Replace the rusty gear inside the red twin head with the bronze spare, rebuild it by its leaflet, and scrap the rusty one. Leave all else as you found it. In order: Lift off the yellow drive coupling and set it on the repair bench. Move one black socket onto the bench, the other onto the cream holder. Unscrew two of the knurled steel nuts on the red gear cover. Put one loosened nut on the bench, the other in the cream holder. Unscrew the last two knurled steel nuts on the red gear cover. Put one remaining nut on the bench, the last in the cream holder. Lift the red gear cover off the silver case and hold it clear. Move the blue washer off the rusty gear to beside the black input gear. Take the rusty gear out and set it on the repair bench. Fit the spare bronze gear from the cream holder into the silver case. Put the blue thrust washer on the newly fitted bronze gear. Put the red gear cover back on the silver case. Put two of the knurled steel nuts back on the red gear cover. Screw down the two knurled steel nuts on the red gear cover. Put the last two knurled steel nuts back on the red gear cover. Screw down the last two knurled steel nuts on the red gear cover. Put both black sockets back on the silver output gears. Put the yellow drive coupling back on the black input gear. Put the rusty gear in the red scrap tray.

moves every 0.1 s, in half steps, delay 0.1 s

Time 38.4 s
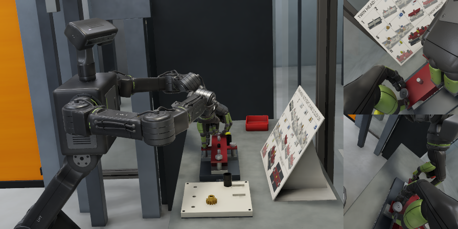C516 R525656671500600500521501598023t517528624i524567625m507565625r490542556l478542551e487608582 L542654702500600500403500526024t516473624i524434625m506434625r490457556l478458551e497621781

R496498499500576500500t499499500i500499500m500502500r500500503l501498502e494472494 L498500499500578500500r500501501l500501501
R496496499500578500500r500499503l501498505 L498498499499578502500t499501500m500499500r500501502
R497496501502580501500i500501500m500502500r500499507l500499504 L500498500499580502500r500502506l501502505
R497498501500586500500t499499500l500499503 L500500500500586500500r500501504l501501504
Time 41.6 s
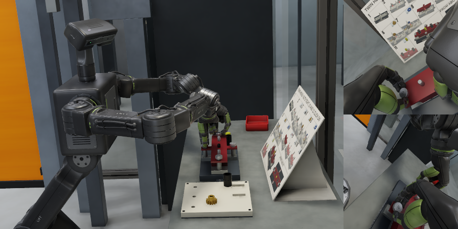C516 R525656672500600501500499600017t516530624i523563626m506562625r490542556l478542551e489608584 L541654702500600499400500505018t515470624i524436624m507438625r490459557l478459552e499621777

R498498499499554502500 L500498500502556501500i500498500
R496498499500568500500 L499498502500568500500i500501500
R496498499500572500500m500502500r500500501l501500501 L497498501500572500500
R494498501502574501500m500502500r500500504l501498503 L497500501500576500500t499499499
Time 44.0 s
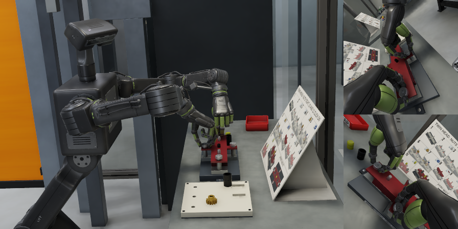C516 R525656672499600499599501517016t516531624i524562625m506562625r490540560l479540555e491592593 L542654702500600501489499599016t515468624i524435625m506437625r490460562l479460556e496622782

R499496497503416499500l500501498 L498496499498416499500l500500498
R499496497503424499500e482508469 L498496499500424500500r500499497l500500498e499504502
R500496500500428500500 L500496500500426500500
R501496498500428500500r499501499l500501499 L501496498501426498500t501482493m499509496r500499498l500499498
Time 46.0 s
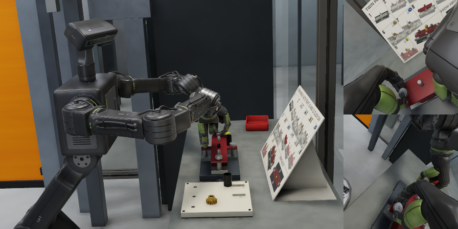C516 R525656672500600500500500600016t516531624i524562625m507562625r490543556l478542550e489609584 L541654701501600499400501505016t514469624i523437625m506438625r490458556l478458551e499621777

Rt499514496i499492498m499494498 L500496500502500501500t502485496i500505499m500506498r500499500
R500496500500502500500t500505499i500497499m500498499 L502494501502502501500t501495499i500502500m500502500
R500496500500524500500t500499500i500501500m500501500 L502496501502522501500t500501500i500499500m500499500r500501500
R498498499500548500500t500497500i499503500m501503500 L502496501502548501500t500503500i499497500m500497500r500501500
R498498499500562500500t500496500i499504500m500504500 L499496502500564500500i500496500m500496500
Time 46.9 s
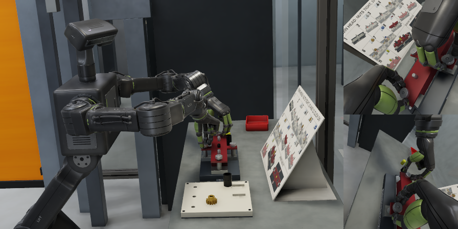C516 R525656672500600500555500583026t516526624i523567626m507567625r490543556l478542550e486600580 L542654702500600501420499559024t515473624i523433625m506434625r490458556l478458551e493621785

R497498501500586500500r500498507l500499504 L498498499499584502500l500501504
R499498502500592500500r500500504l500499502 L498498499500590500500t500501500i501499500
R497498501500596500500r500500504l500500502 L498500499500596500500r500500502l500500502
R497498501499598502500r500500502 L500498500500598500500r500500502
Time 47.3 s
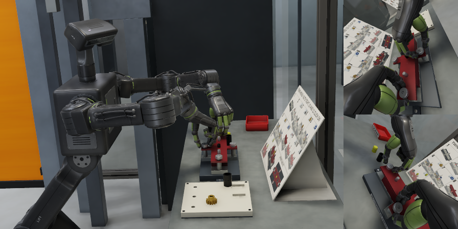C516 R525656672500600500594500533026t515526624i523568626m507568625r490541562l478540555e489597587 L542654702500600500471500596026t515473624i523433625m506432626r490459562l478460555e494622784

R497498501499600502500t500499500r500500502l500500502e536492591 L498498499500598500500r500500502
R496500499499600502500t500502500i500496500m500497500r500499502l501500503 L498498496500598500500t500498500i500503500m500503500r500500503l501501503
R494500498499588502500t500504500i500494500m500495500e522496584 L498498496500588500500t500496500i500505500m500506500
R493500500499570502500i500494500m500495500e509472570 L497496498500570500500t500496500i500505500
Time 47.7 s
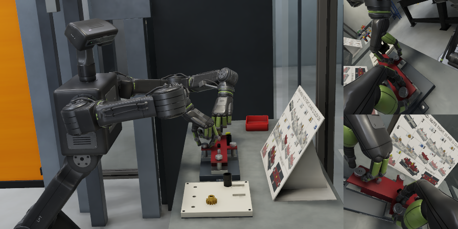C516 R525655672500600501592500460026t515526624i524567626m507567625r490541565l478539558e497596605 L542654701500600500544500590026t515474624i524433625m506433626r490460565l478461558e503623771

R496498499497546501500t499504500i500495500m500495500e502464549 L497496498503544499500t500496500i500501500m500505500
Rt500504499i500496499m500498499e498474525 L497498501503518499500t500496500m500500499
R496498499499486502500t502512496i499493497m499495497r500500498l500500498 L497498501501488498500t500496499i499504499m500503498
R496498499500458500500t503519493i498490496m499492495r500500497 L497498501500458500500t501489497i498509498m500507497r500500497l500500498
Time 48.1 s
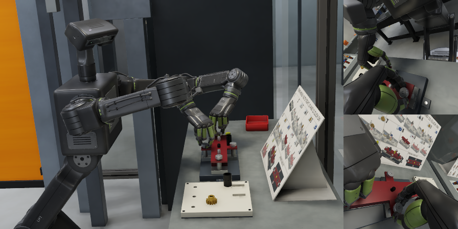C516 R525656672500600500572500431019t514529625i524562626m507563626r490540566l479539559e498590616 L542654701500600500572500569019t515470624i524434626m506437626r490460566l479461560e507621762

R497498498500432500500m499491496l501500497 L497498501500432500500t502483494i498512497m500511496l501500497e473506559
R498496499500414500500t501514496m500493498r500500497 L497498501501412498500t503482494r500500497
R498496499500404500500t500512497i499491497m500494498r500500497l501501498 L497498501501402498500t503482494i498512497m500511496r500500497l501499497
R498496499503400499500t500514496i498490497m500493498r500500497l500500498 L497498501498398499500i498512496r500500497
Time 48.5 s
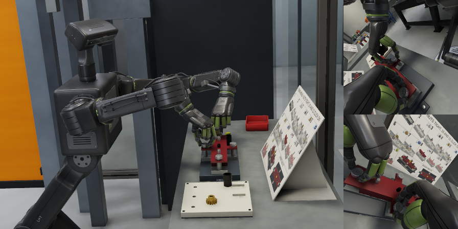C516 R525656672500600499596500471016t516531623i524562625m506562625r490540563l479540556e495589605 L542654701500600500534500594016t514468624i524436626m506438625r490460563l479461557e501623773

R498496499503402499500t500517495i498489497m500492497r500500497l500500498 L497498501498400499500r500500497l500500498
R498496499501406498500t501518494l500500498 L496498499498404499500m499510496r500500497l500500498e470484542
R498496499501412498500r500501497l500501498 L496496499498410499500
R498496499500420500500t500518494i498489496l500501498 L496496499499418497500t504481493m499509496r500499497l500499498e494504506
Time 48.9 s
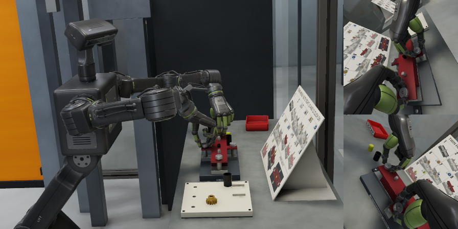C516 R525656672500600500590501543016t516531624i524562626m506562625r490540559l479540553e488593587 L542654701500600501462499592016t514469624i524437625m507439625r490460560l479461554e493621785

R498496499500426500500 L496496499499424497500
R498496499503428499500r499501499l500501499 L497496498498428499500
R500496500503430499500e503546492 L497496498500430500500t504481494r500499499l500499499
R501496498501432498500e513568506 L497496498501430498500
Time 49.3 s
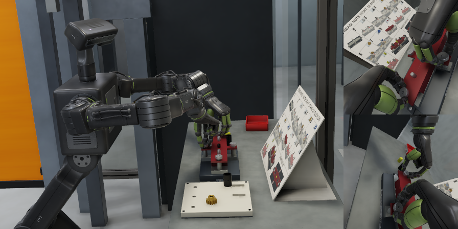C516 R525656672499600500551500586016t516531624i523562626m506562625r490541557l479541552e485597581 L542654702500600500417500555016t514469624i524437625m506439625r490459557l479460552e493622785

R500496500500434500500r500502499 L498496496501434498500
R500498500500442500500t500513497i499492498m500495498r500501499 L499496497500444500500t502486496i499508498m500506498e528488461
R498496499501466498500t500504499i500498499m500498499r500499500 L499496497500468500500t501496499i500502500m500502500
R498496499498494499500t500499500i500501500m500501500 L498496499501494498500t500501500i500498500m500499500
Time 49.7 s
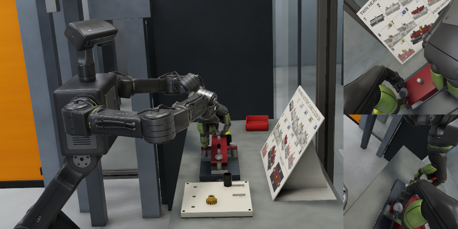C516 R525656672499600501506499600016t516530624i523562626m506561625r490542556l478542551e488608583 L541654702500600500400500510016t514470624i524438625m506440625r490458557l478459551e499621778

R498498499497524501500t499497500i500503500m500503500 L498496499500524500500t501502500i500496500m500496500
R498498499498550499500t499496500i499503500m500504500 L498498499500550500500t501503500i500495500m500495500
R497498498500566500500 L498498499500566500500m500496500
R496498499500572500500t500499500 L497498501500574500500
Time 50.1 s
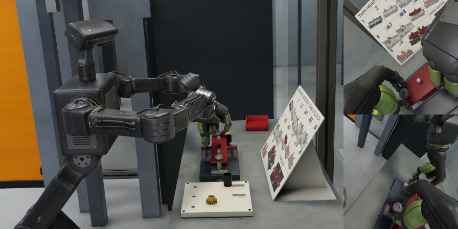C516 R525656672500600500520500598023t516527624i524566626m506564625r490541557l478542551e487606582 L542654701500600500403500524023t515473624i524434626m506436626r490458557l478459551e497621781

R496498499500576500500i500502500m500502500r500500502l500499501 L497498501499578502500m500498500r500501504l500501502
R497498501500578500500r500499504l500500503e505484510 L498498499499578502500l500502506
R497498501502580501500t499500500i501501500l500499503 L500500500500580500500
R497498501502586501500r500500506l501498506 L500500500500584500500r500501505l500500503
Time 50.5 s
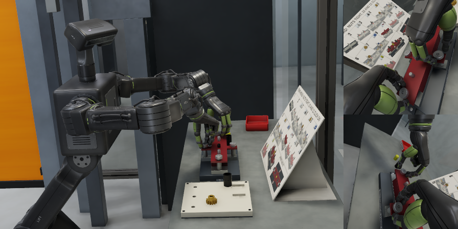C516 R525656672500600500570501572026t516526624i523568626m506567625r490540558l478541552e486600581 L542654701500600500432499573027t515474624i524432626m506433626r490459560l478460554e493621786

R497498501500592500500 L498498499499590502500l501500502
R497498501500596500500l500500503e537484575 L498498499499596502500r500500504
R497498501499598502500r500500502l500500502 L498498499498598499500l500500502
R497500501499600502500r500500502 L498498499500600500500l500500502
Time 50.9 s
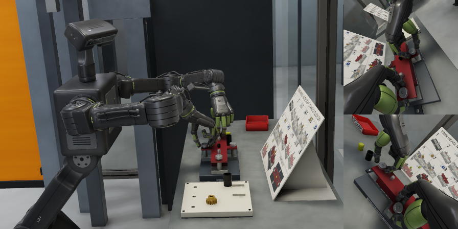C516 R525656672500600501599500512027t515526624i524568626m506568625r490540564l479539558e492597592 L542654702499600500492500600027t515474624i524432626m506433626r491460565l479461558e496623781

R496500499499598502500t500504500i500494500m500495500e529494595 L499498497500598500500t500495500i499506500m500506500
R496498499499584502500e516474585 L498496496500584500500
R496498499497566501500t500504500i500493499m500495500e506460568 L497496498500566500500t500495500i500507500m500506500
R496498499497540501500t501500500i500498499m500499500e500468543 L497496501503540499500t500496500i500501499m500501499
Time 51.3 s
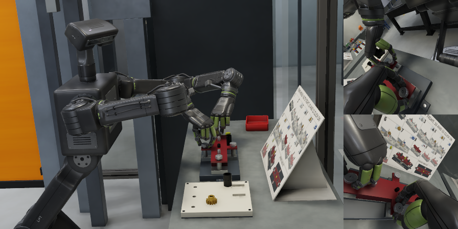C516 R525656672500600501584501445020t515528624i524564626m506564625r490540566l478539559e498595610 L542654701500600499559501581020t515471624i524435626m506436626r490460566l479461560e505622766

R496498499t501507498i499496498m500497498r500500499l500500499 Lt500497499i500505498m500503498
R496498499499482502500t502514496i498492498m500493497r500500497l501500497 L497498501501480498500t501489497i499508497m500507497r500500498l500500498
R496498499500452500500t502519494i498490497m500491496 L497498501501452498500t502483494i498513497m500511496r500500497l501500497
R497496498500428500500i498489497r500500497l501501497 L497498501501426498500t503481494i498512497e471506562
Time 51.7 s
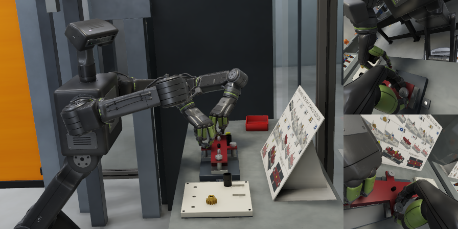C516 R525656672500600500576500436017t515530624i524562625m506563625r490540565l479539558e498590615 L542654701500600500568500573018t515469624i525436626m506437625r491460565l479461559e506622763

R497496498500410500500t501518494r500500497l501500498 L497498501500408500500m500511496r499500497l501499497
R498496499500402500500i498488496m500491496l500500498 L497498501498400499500t504482494m500510496r499500497
R498496499503400499500r500500497l500500498 L497498501499398497500l500500498
R498496499503402499500l500500498 L497498501499400497500r500499497l500500498e465484554
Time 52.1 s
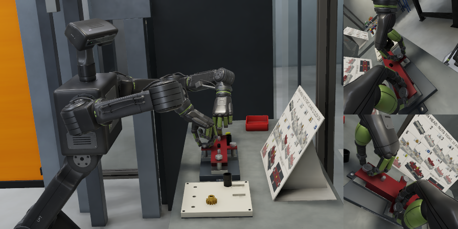C516 R525656672499600499600501493016t516531624i524562626m506562625r490540561l479540555e493590599 L542654701500600500512500599016t514469624i525437626m507438626r490460561l479460556e498623778

R498496499501406498500r500501497l500501498 L496498499498404499500
R498496499501412498500 L496496499498412499500r500499497l500499498
R500496500503420499500e480510465 L496496499498420499500e494512501
R500496500503426499500m499491497r500501498l500501498 L497496498498426499500r500499498l500499498
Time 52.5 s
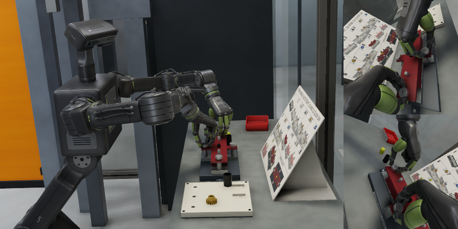C516 R525656672500600499580501560016t516531624i524562625m506562625r490541558l479540553e487595584 L542654702500600501444499583016t514469624i525437626m507438625r490459558l479460553e492620787

R500496500501428498500 L497496498499428497500
R500496500501430498500e505544496 L497496498501430498500
R501496498500432500500i498490497m500493497r499502499e513562506 L498496499500432500500t505481494r500499499
R500496500500434500500 L498496499500436500500e529492459
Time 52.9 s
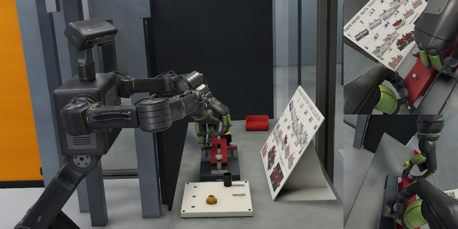C516 R525656672500600500537500593016t516530624i524561625m506561625r490542556l478541551e486600581 L541654702500600500409500541016t514469624i525438626m507438626r490458556l478459552e495622783

R500498500500446500500t500511497i499494498m500496498r500501500 L498496499501448498500t503488497i498506498m499506498
R498498499500470500500t500502500i500499500m500499500r501499500 L498496499501470498500t499498500i500501500m500501500r500501500
R498498499500500500500t499498500i500501500m500502500 L498496499500500500500t499501500i500498500m500498500
R498498499498530499500t499496500i500503500m500504500r500499500 L498496499500530500500t500503500i500496500m501496500e487490523
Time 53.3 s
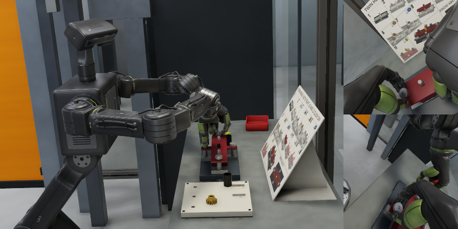C516 R525656672499600500501500600017t517530624i524563626m506562625r490543556l478541551e489608584 L541654702500600500400500505017t515471625i525438626m506439626r490458556l478459551e499622777

R498498499498554499500i500503500 L498498499500554500500t500504499i500494499m500493499r500500502l500501501
R496498499500566500500 L498498499500566500500i500495500r500500504l500501504
R496498499500572500500i500503500m500502500r500500501l500500501 L497498501500572500500t500501500i499498500m500497500r500501503l500501503
R496498499500574500500m500502500r500500504l501498503 L497498501500576500500t501500500r500501506l501501506
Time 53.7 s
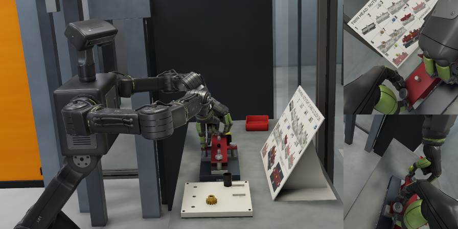C516 R525656672500600500535500594024t516526624i524566626m506565625r490542556l478541551e486603581 L542654701500600500408500539027t514475624i525432625m507432625r490458558l478460553e495620783

R497498501502576501500r500499503l500499504e505484510 L498500499499578502500l501501504
R497498501502580501500t499500500r500499506l501498504 L498500499499578502500r500500504l501501504
R497498501500588500500m501501500l500499505 L500498500500586500500r500500502
R498498499500592500500 L500498500500592500500m499501500r500500502
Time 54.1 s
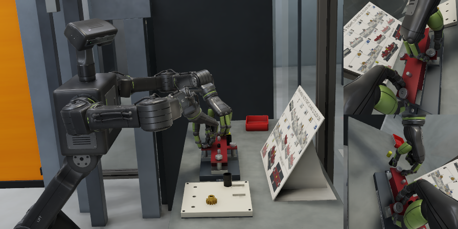C516 R525656672499600500581501559027t516526624i524568626m506567625r490541560l478540555e487598583 L542654701500600500445500583028t515475624i524432626m507432625r490459564l479461558e492621786

R497498501500596500500r500500502e536484573 L498498499500596500500
R497498501499598502500r500500502l501500502 L498498499500598500500
R497498501499600502500 L498496499500600500500
R497498501499598502500t500504500i499493499m500495500r500500502l500500501e528496592 L498498496500596500500t500496500i500505500m500505500
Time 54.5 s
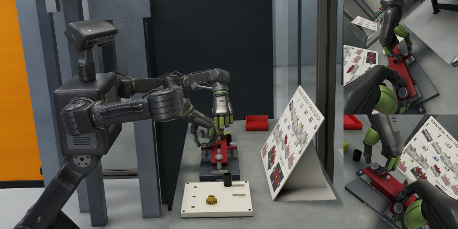C516 R525656672500600501600500492027t515526624i524568626m507568625r490541564l479539559e494595597 L542654702500600500513500599027t515475624i524432626m506432625r490459566l479461559e499623778

R496500499497584501500e518486581 L498498496500582500500
R494498498497564501500t500504500i500494500m500495500e506470564 L497498498500564500500t500496500i500506500m500505500
R496498499499536502500t500499500i500501500m500495500 L497496501502536501500t500496501i500501500m500501500
R496498499t501506499i499497499m499497499r500500499l500500499e500492514 L497498501503512499500t500496500
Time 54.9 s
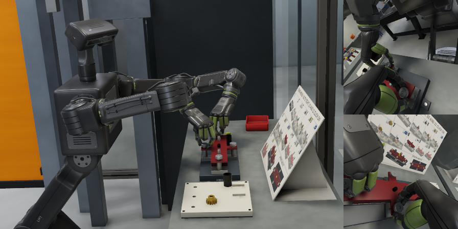C516 R525656672501600500574500433020t514529624i524563626m507564626r490540566l478539560e498591615 L542654701500600499571501571020t515471624i524435626m506437626r490459566l479461559e507621762

Rt502514496i499493498m499494497r500500497l501500497e499494504 Lt500497499i499505499m500503499
Rt502518495i499491497m499493496 Lt501490496i499510497m500508497r500500498l500499498
Rt502512497i499493498m500495498r500500497l501501497 Lt502483494i498513496m500511495r500500497l501500497
R497498498500496500500t501512497i498492498m500493498r499500497l501501497 L497498501500496500500t502482494l501500497
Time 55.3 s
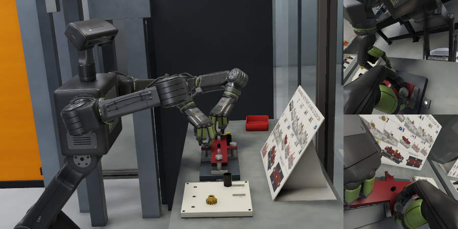C516 R525656672500600500573500431017t515531624i524563625m506563625r491540564l479539557e498590616 L542654701500600500572500569018t515470624i524436626m506438626r490459565l479461559e507621762

R497498498500476500500 L497496501500474500500m500509496r500500497l501500497
R497498498500450500500r500500497l500500498 L497496501501448498500r500500497
R498498499500426500500t501515496i499491497m500493497l500500498 L497498501501424498500t503483494l500500498
R498498499501408498500t500514496m500494497r500501497l500500498e477498418 L497498501501408498500t504483494r499500497l500500498e461504575
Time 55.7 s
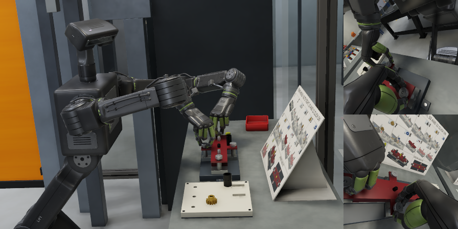C516 R525656672499600500584500446017t516531624i523563626m506562625r490540561l479540554e497590611 L542654701500600500558500582016t514469624i524437626m506439625r491460561l479461555e505622767

R498498499501402498500t500516495i499490497m500493497l500501498 L497498501498402499500
R498496499501402498500t500514496i499492498m500494498r500501498 L497496501498400499500r500499497l500499498
R498498499500406500500t501516495i498491497m500493497r500501498e467512423 L496496499498404499500
R498498499500408500500t501519493i498490496m500491496l500501499 L496496499498408499500
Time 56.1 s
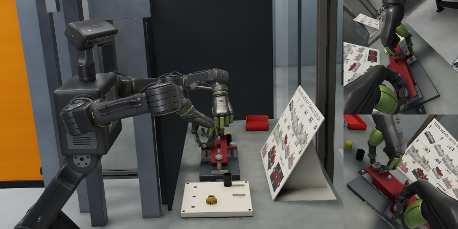C516 R525656672499600500599501515016t515531624i524562625m506562625r490541558l479541552e491591593 L542654701500600501491499600016t515469624i524437626m506439625r490460558l479460553e496622782

R498496499501416498500r499501499e473502454 L496496499498414499500r499499499l500499499
R498496499503426499500t501518494r499501499 L496496499498422499500e496508502
R500496500503430499500 L497496498499428497500
R500496500501430498500 L497496498499428497500r500499499l500499499
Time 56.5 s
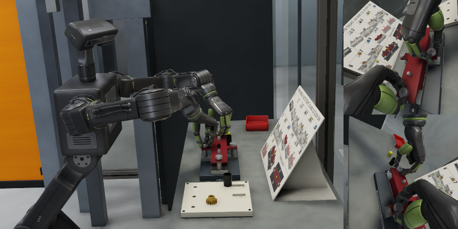C516 R525656672499600499571501571016t515531624i524562625m507562625r490542556l478542551e485592583 L542654702499600500433500574016t515469624i524437626m506439625r490458557l478459552e492622787

R500496500501428498500e508550495 L497496498498428499500
R500496500501430498500e513572502 L497496498500430500500
R500498500501434498500 L498496496501434498500e531492460
R500498500500444500500t500512496i499493498m499495498 L498494496501444498500t502488497i499507498m500505498
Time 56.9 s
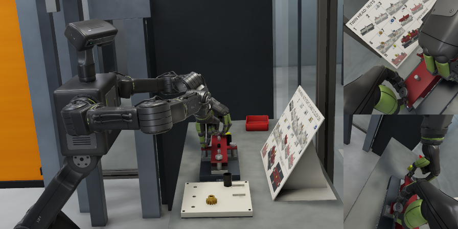C516 R525656672500600500526500597016t516531624i524562625m507562625r490543556l478542551e486602581 L541654702500600500405500530016t515469624i524437626m506439625r490458556l478458551e496622782

R497496501500468500500t500503500i500498500m500499500 L497494498500468500500t501497500i500501500m500501500
R497498501498496499500t499498500i500501500m500502500 L498496499500496500500t500501500i500498500m500498500
R498498499498528499500t499497500i500503500m501504500 L498496499500528500500t501503500i500496500m500497500
R498498499500552500500t499497500i500504500m500504500 L497496498500552500500i500496500m500497500e478496533
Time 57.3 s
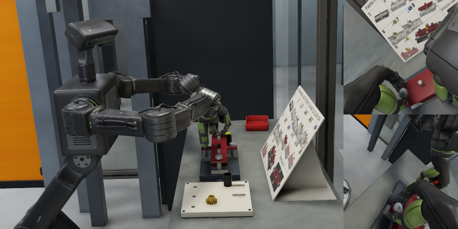C516 R525656672499600500501500600019t516529625i525563625m507563625r490543556l478542551e489607584 L541654702500600500400500506019t514471624i524436626m506438625r490458556l478458551e499621777

R496498499500562500500t500498500e484450485 L498498499500564500500m500498500
R496498499500568500500m500502500r500499502l500499501 L498500499500568500500
R497498501500570500500i499501500r501497503 L497500501498570499500m500497500r500502503l500501501
R497498501500568500500m500501500r500498506l501498505e500456514 L499498502497568501500t500501500r500502506l501502505
